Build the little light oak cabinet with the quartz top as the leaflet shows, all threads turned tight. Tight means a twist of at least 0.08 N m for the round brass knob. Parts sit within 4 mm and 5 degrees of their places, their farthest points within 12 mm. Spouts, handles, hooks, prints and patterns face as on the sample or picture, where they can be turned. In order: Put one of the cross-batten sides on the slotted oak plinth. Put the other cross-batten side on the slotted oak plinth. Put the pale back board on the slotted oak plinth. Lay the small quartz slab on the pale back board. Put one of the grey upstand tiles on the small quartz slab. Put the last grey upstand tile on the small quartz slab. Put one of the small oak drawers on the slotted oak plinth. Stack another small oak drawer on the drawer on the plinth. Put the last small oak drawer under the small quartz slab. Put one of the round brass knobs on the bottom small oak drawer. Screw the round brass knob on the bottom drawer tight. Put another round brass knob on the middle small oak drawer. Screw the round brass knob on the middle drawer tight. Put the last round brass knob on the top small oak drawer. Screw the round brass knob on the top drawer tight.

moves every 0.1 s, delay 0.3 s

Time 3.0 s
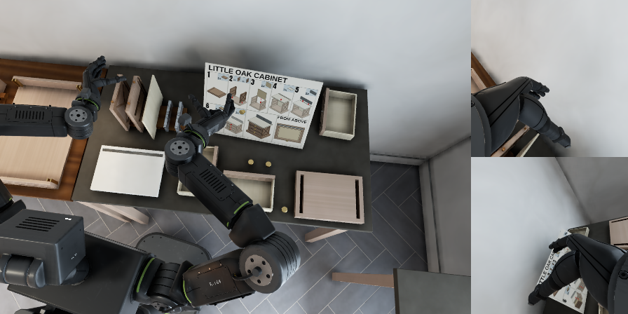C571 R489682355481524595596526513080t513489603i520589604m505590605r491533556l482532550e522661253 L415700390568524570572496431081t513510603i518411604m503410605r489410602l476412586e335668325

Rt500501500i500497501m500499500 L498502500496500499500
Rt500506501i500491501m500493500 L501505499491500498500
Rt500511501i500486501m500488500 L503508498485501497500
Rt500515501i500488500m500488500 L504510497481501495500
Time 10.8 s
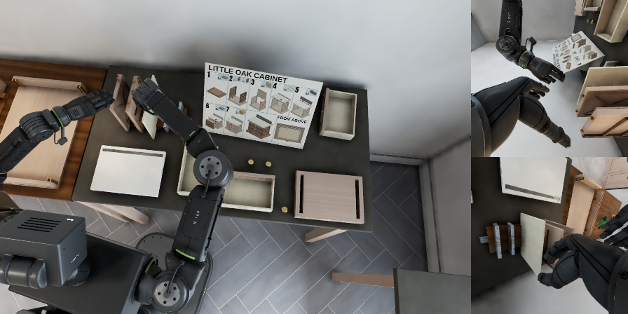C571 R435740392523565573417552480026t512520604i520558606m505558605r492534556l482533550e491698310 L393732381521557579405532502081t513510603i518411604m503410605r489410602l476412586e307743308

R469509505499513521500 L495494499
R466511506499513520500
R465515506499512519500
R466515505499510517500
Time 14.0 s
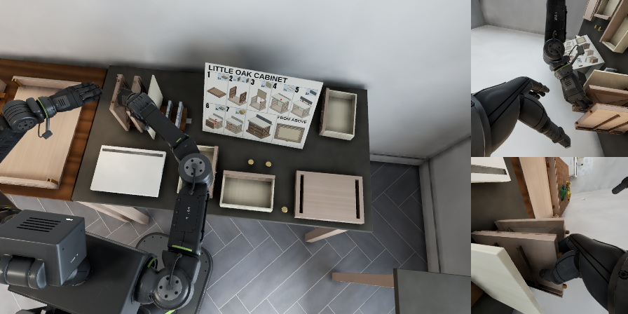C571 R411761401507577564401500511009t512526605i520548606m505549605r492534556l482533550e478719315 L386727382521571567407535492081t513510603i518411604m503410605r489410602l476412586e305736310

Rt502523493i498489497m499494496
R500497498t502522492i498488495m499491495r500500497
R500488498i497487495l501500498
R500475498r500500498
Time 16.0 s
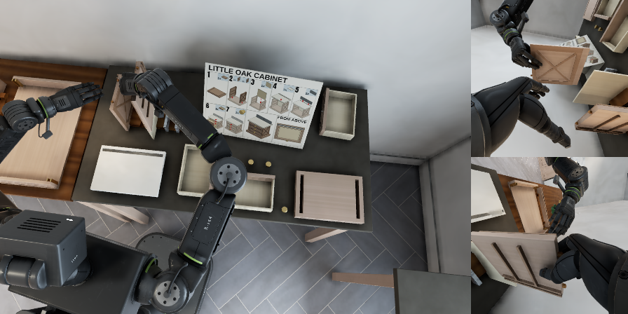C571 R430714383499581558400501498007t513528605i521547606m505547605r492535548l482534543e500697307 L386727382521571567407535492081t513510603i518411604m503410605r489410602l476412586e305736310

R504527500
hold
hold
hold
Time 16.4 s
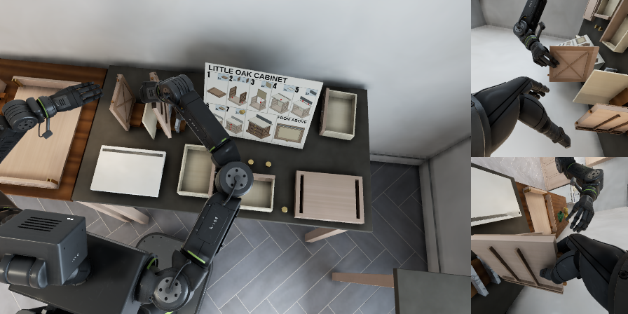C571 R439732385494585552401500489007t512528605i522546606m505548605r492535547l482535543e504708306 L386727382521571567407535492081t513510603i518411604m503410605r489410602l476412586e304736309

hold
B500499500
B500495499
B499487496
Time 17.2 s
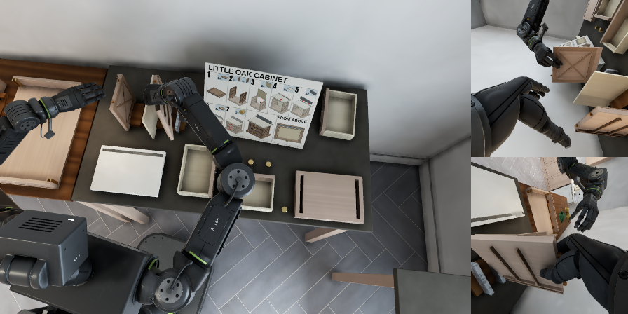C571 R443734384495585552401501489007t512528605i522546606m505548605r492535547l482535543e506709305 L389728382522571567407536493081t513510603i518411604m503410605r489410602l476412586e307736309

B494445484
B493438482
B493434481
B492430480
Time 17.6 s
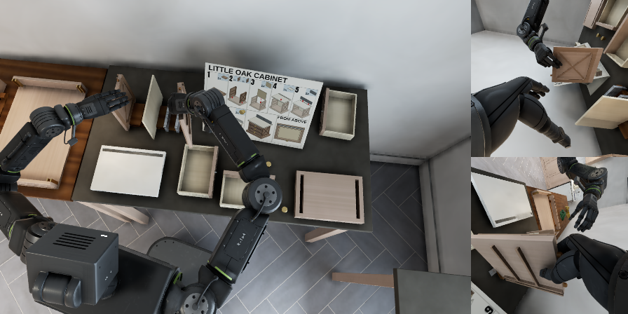C571 R464734376496585552400500492007t512528605i519547606m505548605r491536547l482535543e523709295 L411727375524571566407535496081t513510603i518411604m503410605r489410602l476412586e323736306

B492428480
B492427479
B492427479
B492428479
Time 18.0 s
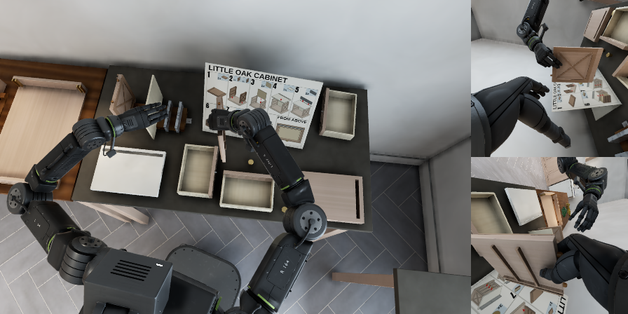C571 R497734361499585552400500498007t512528605i519547606m505548605r491536547l482535543e550709278 L444727363528571565406535501081t513510603i518411604m503410605r489410602l476412586e351736300

B492431480
B493435481
B493440483
B494446485
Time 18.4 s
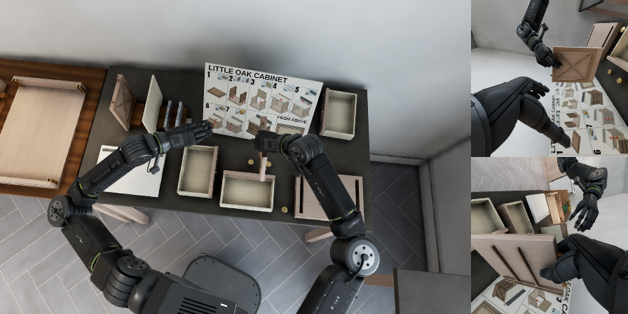C571 R532734343502585552400500504007t512528605i519547606m505548605r491536547l482535543e579709258 L479727348531571563407535507081t513510603i518411604m503410605r489410602l476412586e383736290

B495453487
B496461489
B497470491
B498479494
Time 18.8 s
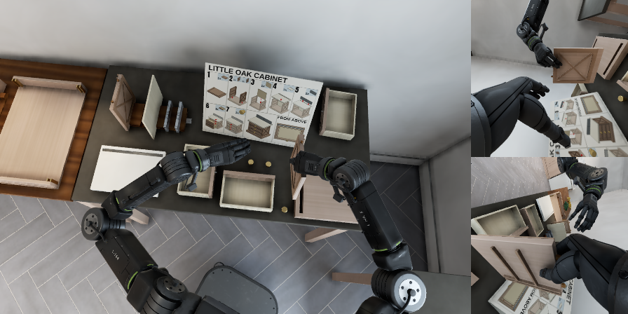C571 R559734327504585552400500509007t512528605i519546606m505548605r491536547l482535543e603709239 L506727335534571562407535511081t513510603i518411604m503410605r489410602l476412586e408736281

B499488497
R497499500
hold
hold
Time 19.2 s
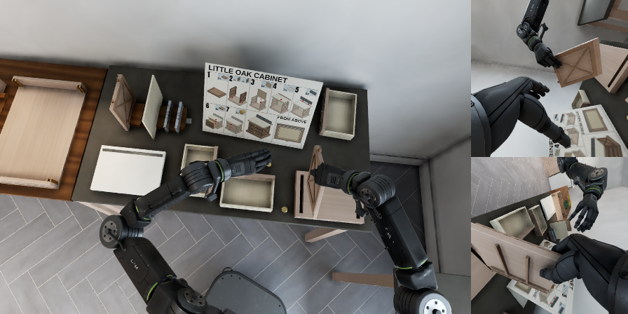C571 R572734319506585552401500511007t512528605i519546606m505548605r491536547l482535543e615709228 L519727328535571561407535513081t513510603i518411604m503410605r489410602l476412586e422736276

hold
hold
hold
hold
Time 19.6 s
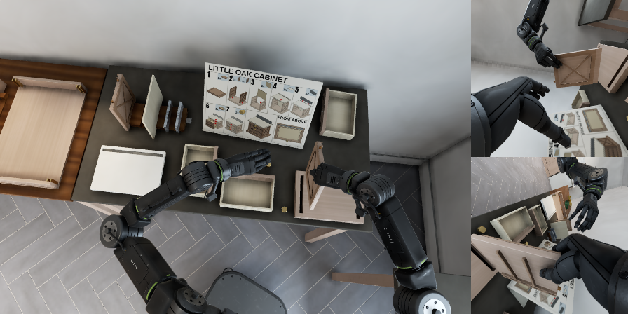C571 R571734319506585552401500511007t513528605i519546606m505548605r491536547l482535543e616709227 L518727328536571561407536513081t513510603i518411604m503410605r489410602l476412586e423736275

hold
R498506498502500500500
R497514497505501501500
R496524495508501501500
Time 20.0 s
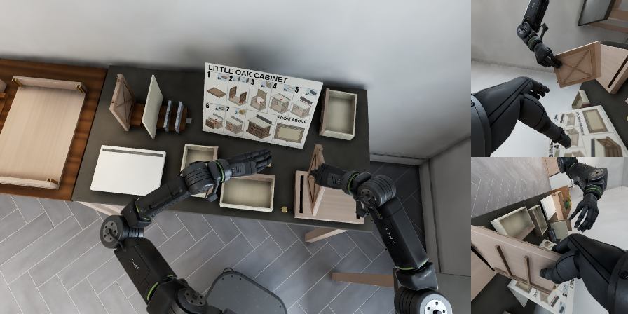C571 R572734319506585552401500511007t513528605i519546606m505548605r491536547l482535543e616709227 L519727328536571561407535513081t513510603i518411604m503410605r489410602l476412586e423736275

R496528494510501502500
R495528494509501502500
R496523496508501502500
R497514497
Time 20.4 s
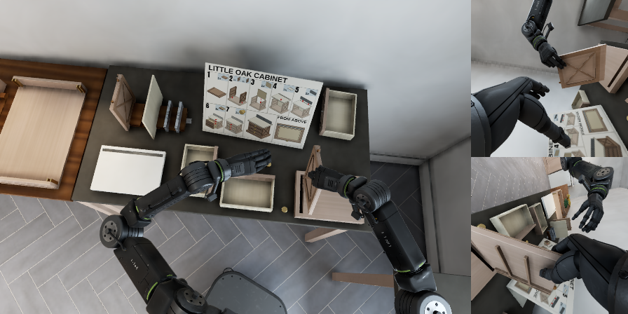C571 R570739319506582557401499512007t513528605i519546606m505548605r491536547l482535543e618712226 L519727328536571561407535513081t513510603i518411604m503410605r489410602l476412586e423736275

hold
hold
Rt502520492m500492496
hold
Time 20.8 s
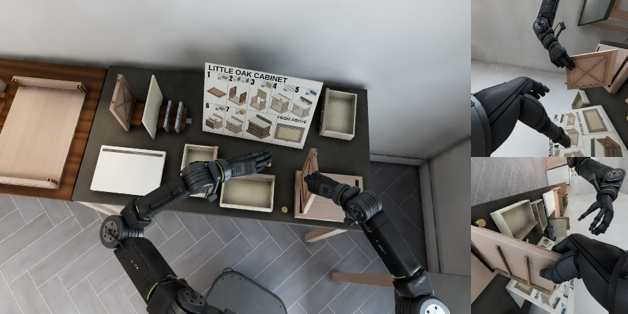C571 R569747318505577563401496513007t513528605i519546606m505548605r491536547l482535543e621719222 L519727328536571561407535513081t513510603i518411604m503410605r489410602l476412586e423736275

hold
R502499501501501500500
R502499505501502500500
R503499507501503500500
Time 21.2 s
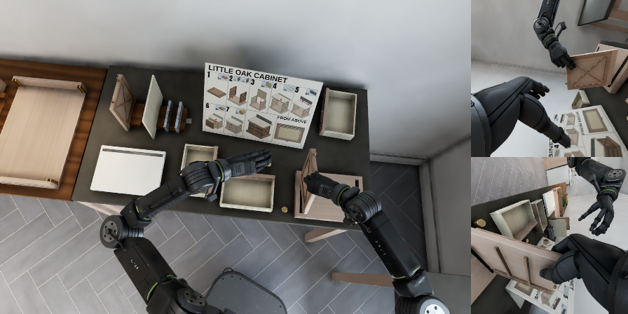C571 R569747318505577563401496513007t512527605i519546606m506548605r491536547l482535543e621719222 L519727328536571561407535513081t513510603i518411604m503410605r489410602l476412586e423736275

R503499507500503500500
R502499504
R501498501
hold
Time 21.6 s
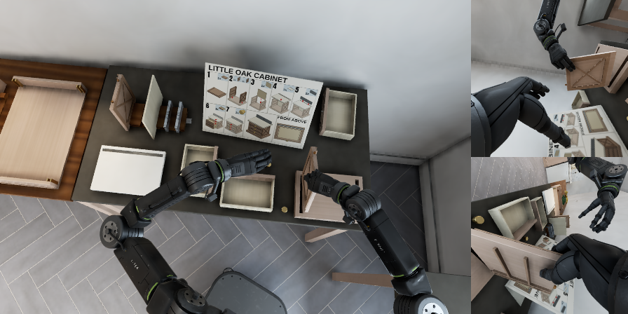C571 R570747320506577564401496515007t512527605i519546606m507548605r491536547l482535543e620719223 L519727328536571561407535513081t513510603i518411604m503410605r489410602l476412586e423736275

hold
hold
hold
R497499498501501500500
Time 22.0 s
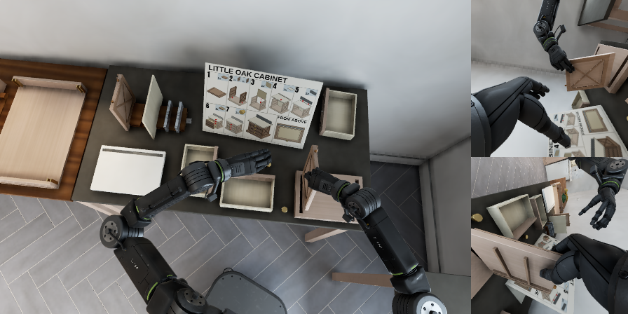C571 R570747322507577563401496516007t512527605i519546606m507548605r491536547l482535543e619719224 L519727328536571561407535513081t513510603i518411604m503410605r489410602l476412586e423736275

R493499499
R493498498
R496498498500501500500
R499498498
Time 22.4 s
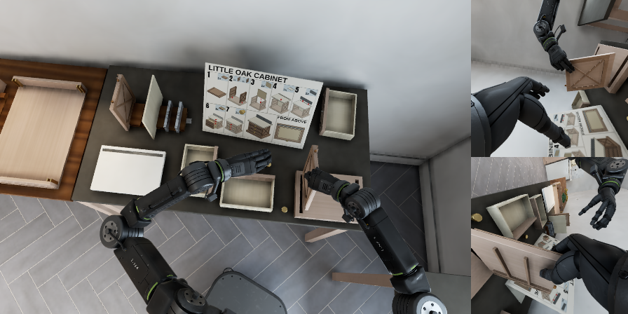C571 R570747322508577563401496517007t512527605i519546606m507548605r491536547l482535543e619719224 L519727328536571561407535513081t513510603i518411604m503410605r489410602l476412586e423736275

hold
hold
R500501499
R501503500
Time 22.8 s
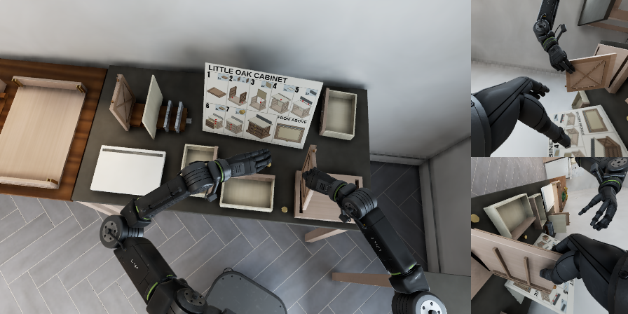C571 R568747322508577563402496518007t512527605i519546606m507548605r491536547l482535543e619719225 L519727328536571561407535513081t513510603i518411604m503410605r489410602l476412586e423736275

R501504502
R501503503
hold
hold
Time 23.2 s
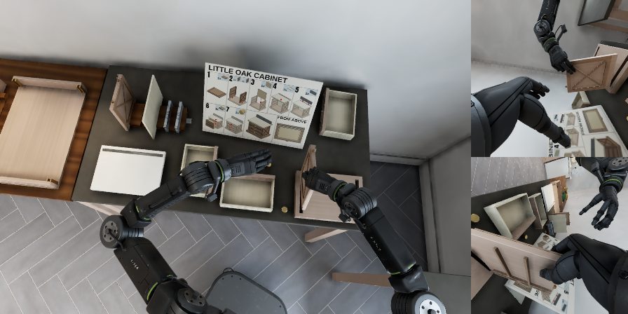C571 R568748322508577563402496518007t512527605i519546606m507548605r491536547l482535543e619719225 L519727328536571561407535513081t513510603i518411604m503410605r489410602l476412586e423736275

Rt504520493
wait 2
R500501492498500500500
R500503486496500501500
R500506481495500501500
R500507480495500501500
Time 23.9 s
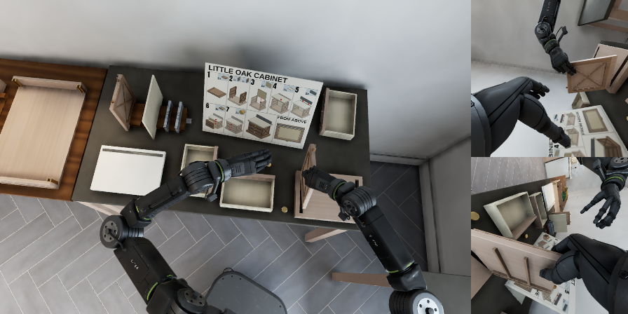C571 R568749323508577563402496518007t512527605i519546606m507548605r491536547l482535543e618720226 L519727328536571561407535513081t513510603i518411604m503410605r489410602l476412586e423736275

R500508480494500501500
R500507481494501501500
R499507483
R499508486499500501500
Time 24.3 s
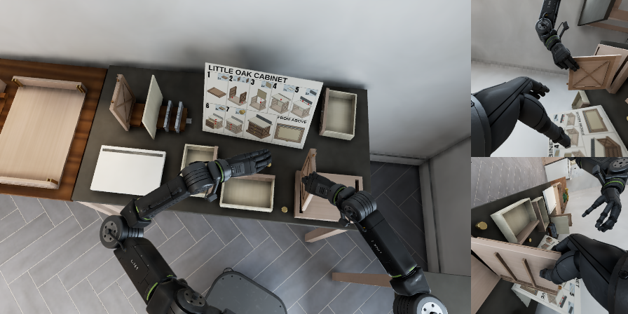C571 R568751318508580559402496518007t512527605i519546606m506547605r491536547l482535543e620719223 L519727328536571561407535513081t513510603i518411604m503410605r489410602l476412586e423736275

R500508488502500501500m498493498
R500508489504500500500
R500508490505500499500
R499507491505499499500
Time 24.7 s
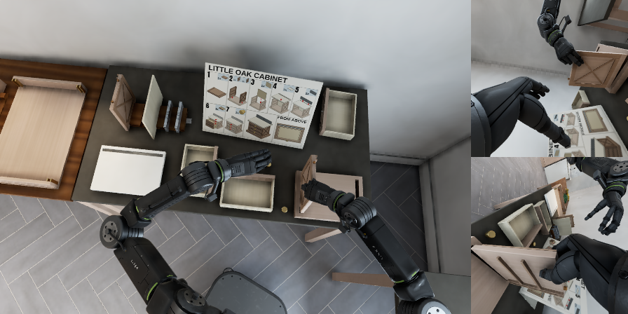C571 R568753312507583556402496519007t512527605i519545606m506547605r491536547l482535543e623720221 L519727328536571561407535513081t513510603i518411604m503410605r489410602l476412586e423736275

R500505493
R500504496502500500500
hold
R500502498
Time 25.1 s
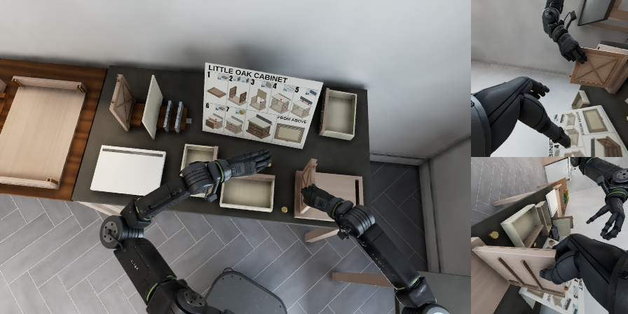C571 R568755310508580560402495518007t512527605i519545606m505547606r491536547l482535543e625721217 L519727328536571561407535513081t513510603i518411604m503410605r489410602l476412586e423736275

hold
Rt503516495i499490496m500495498
Rt501506499i500497499m500498499
Rt500499500i500501500m500501500
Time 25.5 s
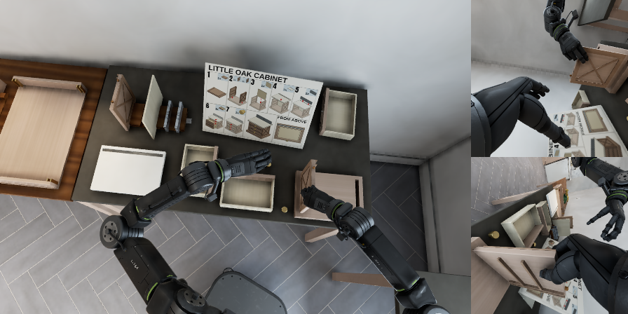C571 R568756309508578562402495518007t512527605i519545606m505547606r491536547l482535543e626722216 L519727328536571561407535513081t513510603i518411604m503410605r489410602l476412586e423736275

Rt500499500i499502500
Rt500499500i499502500m500502500
Rt500498500i499502500m500503500
Rt500495500i500507500m500507500r500499501l500500501
Rt500495499i501510499m500507499r500500503
Rt501498499i501507499r500499504l500499503
Rt501501500l501498505
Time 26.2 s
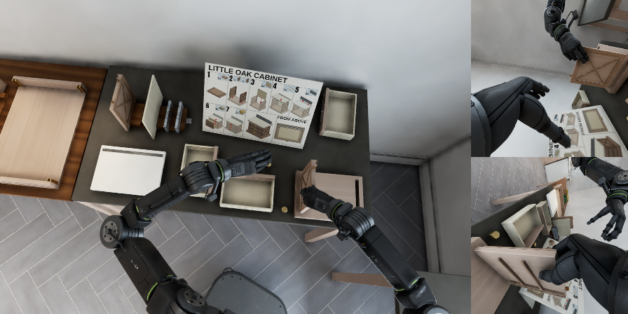C571 R568756309508579561402495518012t512524605i518548606m505550606r491536547l482535543e626722216 L519727328536571561407535513081t513510603i518411604m503410605r489410602l476412586e423736275

Rt501502500r501498504
Rt500502500r500499504l500500503
Rr500499503l500500501
R500495498l500500501
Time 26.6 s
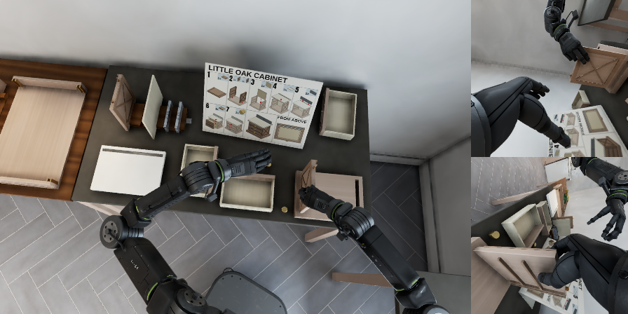C571 R568756309508579561402495518023t512520605i519556605m505556605r491535550l481534545e626722216 L519727328536571561407535513081t513510603i518411604m503410605r489410602l476412586e423736275

R500490498r500500501
R500486498l501500501
R500486498
R500490498
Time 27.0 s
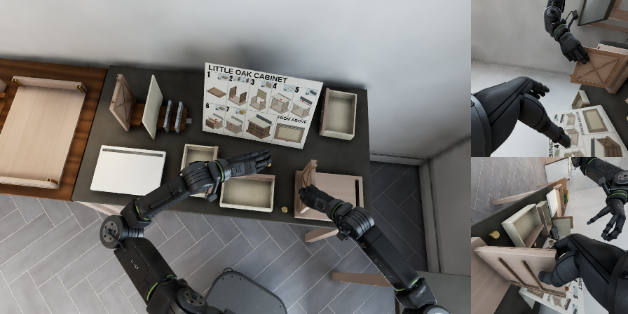C571 R568756309508579561402495518021t513522605i519556605m505556605r491534555l482533549e626722216 L519727328536571561407535513081t513510603i518411604m503410605r489410602l476412586e423736275

Rl500500501
hold
R501499498
hold
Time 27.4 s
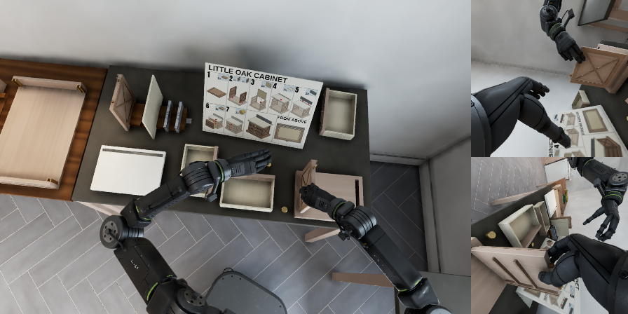C571 R568752309508579561402495518021t513522605i519556605m505556605r491534555l482533549e626720217 L519727328536571561407535513081t513510603i518411604m503410605r489410602l476412586e423736275

R501499500500499499500
R502501509498497498500
R503503519496495497500
R504507525495494497500
R504510523496494497500
R503512514498496498500
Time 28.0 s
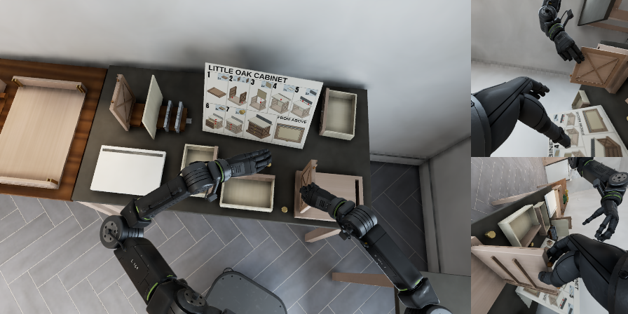C571 R568751309508579561402496518021t513522605i519556605m505556605r491534555l482533550e625720217 L519727328536571561407535513081t513510603i518411604m503410605r489410602l476412586e423736275

R502514505
R501513499
R501513498
R501512499500500500500
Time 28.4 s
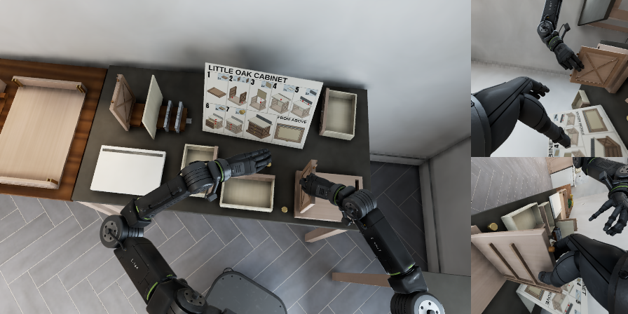C571 R569755318506582557401500511021t513522605i519556605m505556605r491534555l482533550e619721224 L519727328536571561407535513081t513510603i518411604m503410605r489410602l476412586e423736275

R502513499
R502513499
Rr500499504
hold
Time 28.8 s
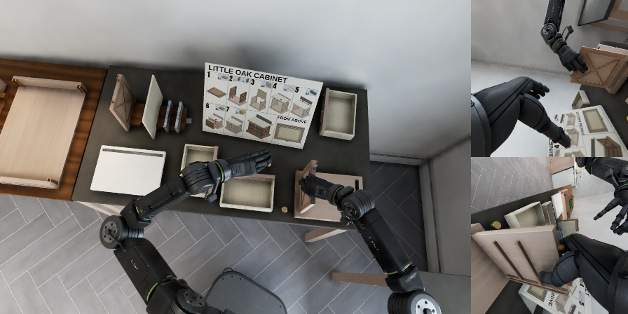C571 R569758318506581558401500510021t513522605i519556605m505556605r491534554l482533550e618723225 L519727328536571561407535513081t513510603i518411604m503410605r489410602l476412586e423736275

hold
hold
R501511499r501500505
R500514499
